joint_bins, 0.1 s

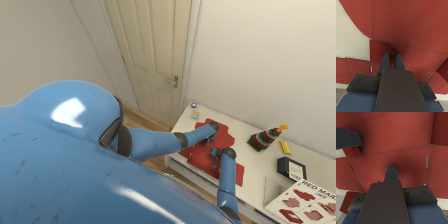R joints -13 7 76 12 -75 2, 484 -75 17, 10 23 -97, 16 -96 -21, 0. L joints -22 33 41 0 -73 30, 560 19 26, 0 0 -100, 14 -99 0, 19. Torso joints 845. Base. Camera 84 44 912, 48 36 -80, 60 -80 0

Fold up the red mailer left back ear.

128 128 128 128 128 128 0 128 128 128 128 128 128 81 128 128 128 128
